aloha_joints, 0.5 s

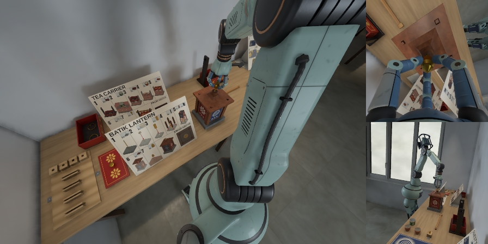R joints 34 14 105 1 54 -153, 382 -262 1096, 2 -6 -100, -48 87 -6, 22, tips 0 -18 146, 18 10 147, -16 10 147. Torso joints 311. Base. Head -32 57. Camera 28 173 1550, 46 -29 -84, -53 -85 0
[0.588, 0.238, 1.840, 0.011, 0.944, -2.665, 0.16, 0.000, -0.018, 0.146, 0.018, 0.010, 0.147, -0.016, 0.010, 0.147, 0.311, 0.000, 0.000, 0.000, -0.559, 1.000]

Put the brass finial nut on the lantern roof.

[0.581, 0.261, 1.832, -0.001, 0.947, -2.652, 0.05, 0.000, -0.010, 0.143, 0.006, 0.005, 0.142, -0.003, 0.004, 0.141, 0.311, 0.000, 0.000, 0.000, -0.557, 0.999]
